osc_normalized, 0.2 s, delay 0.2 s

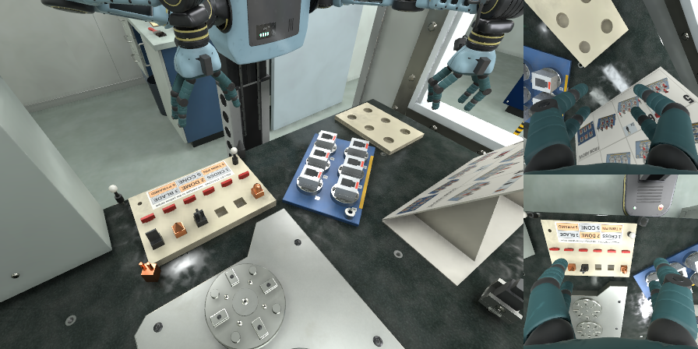R 333 -352 252, 0 0 -100, 0 100 0, 112, tips 19 -66 131, 19 66 131, -19 66 131, -19 -66 131. L 600 200 200, 0 1 -100, 66 75 1, 60, tips 19 38 131, 19 -38 131, -19 -38 131, -19 38 131. Base. Camera 819 -531 548, -59 39 -71, 57 82 -2

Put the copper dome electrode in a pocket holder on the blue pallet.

[0.027, -0.019, -0.038, 0.041, -0.010, -0.037, -1.00, 0.000, 0.000, 0.000, 0.000, 0.000, 0.000, 0.000, 0.000, 0.000, 0.000, 0.000, 0.000, 0.000, 0.000, 0.000, 0.000, 0.000, 0.000, -0.06, 0.000, 0.000, 0.000, 0.000, 0.000, 0.000, 0.000, 0.000, 0.000, 0.000, 0.000, 0.000, 0.000, 0.000, 0.000]
